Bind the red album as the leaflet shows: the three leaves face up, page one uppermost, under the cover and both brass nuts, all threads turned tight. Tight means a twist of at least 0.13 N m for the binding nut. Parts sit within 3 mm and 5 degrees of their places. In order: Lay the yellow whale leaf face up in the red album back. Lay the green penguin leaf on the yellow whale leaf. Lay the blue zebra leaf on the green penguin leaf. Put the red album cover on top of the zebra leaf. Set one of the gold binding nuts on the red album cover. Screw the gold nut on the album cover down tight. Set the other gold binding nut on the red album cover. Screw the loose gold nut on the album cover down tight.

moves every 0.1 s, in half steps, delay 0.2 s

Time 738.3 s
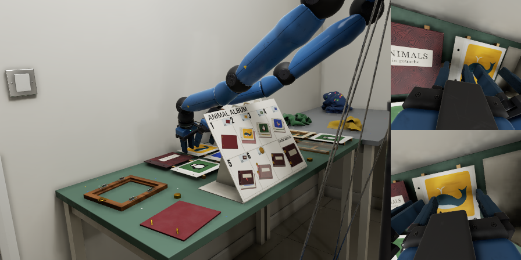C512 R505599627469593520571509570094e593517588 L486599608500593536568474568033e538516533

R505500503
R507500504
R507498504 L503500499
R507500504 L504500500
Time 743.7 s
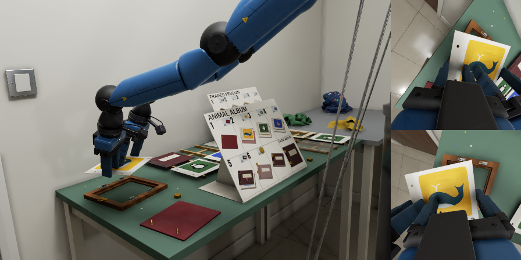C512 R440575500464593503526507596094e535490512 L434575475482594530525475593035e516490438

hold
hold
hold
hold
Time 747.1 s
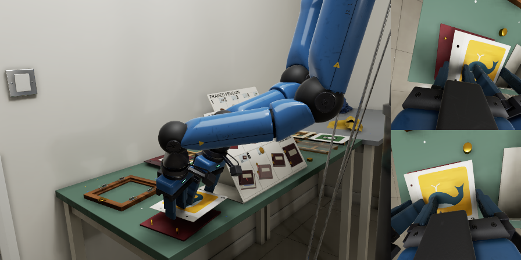C512 R497595467466593515558508581094e579518504 L482595445493594534556476579035e564522419

R481502486 L491508497
R473506482 L480512492
R467510479 L475516490
R472512483 L478516493
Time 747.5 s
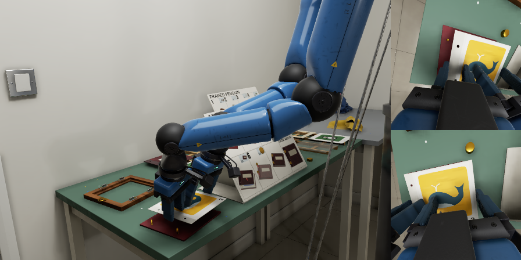C512 R494597465466593515558507581094e575516501 L479597443493594534556475579034e561521419

R480510487497500502500 L491516497
R489510491 L498514501
R496508493 L502512503
R497508495 L505514504
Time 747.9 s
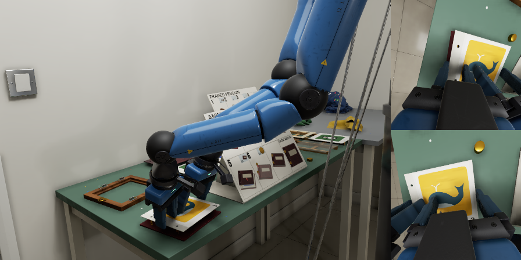C512 R491600464467593515558507581094e570513498 L476600442493594534556475579034e556520419

R496508493 L505514504
R494506494 L505510504
R494502494 L503508505
R496500493
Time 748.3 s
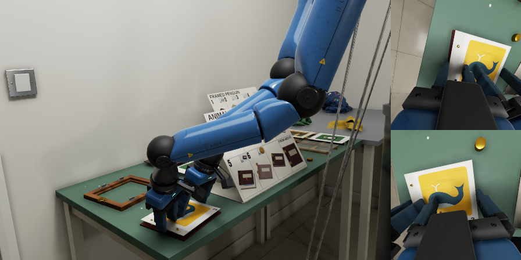C512 R491602464466593515558508581094e568512497 L476603442493594534556475579034e555519419

hold
hold
R494494494 L504502502
R495494496
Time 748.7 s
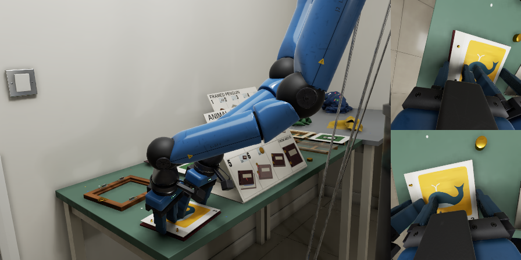C512 R491603464466593515558507581094e568512497 L476603442493594534556475579034e555519419

R498496497 L503502501
R500496500 L502500499
R501494502 L499498496
R503492505 L497494495
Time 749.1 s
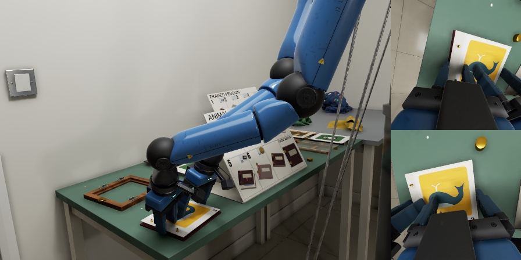C512 R491602464466593514558509581094e569512497 L476603442493594535556475579033e554519419

R503486508 L495484496
R501476509499500498495 L496474498
R500466514498498497500 L497466509
R497460524496496493500 L493460522499500498500
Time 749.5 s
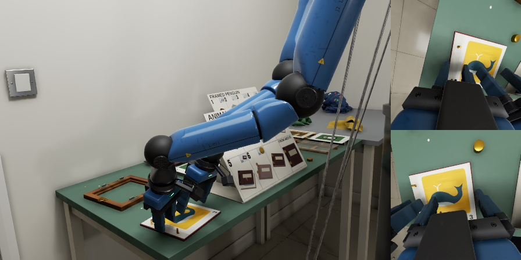C512 R491599465466593514558509581094e572514500 L475600441493593535556474579033e555519419

R488456539492496488500 L491456537498498497500
R482456553490494485500 L485454550497496495500
R480458564487492480500 L483456564497496495500
R479462574485492477500 L481456573497496495500
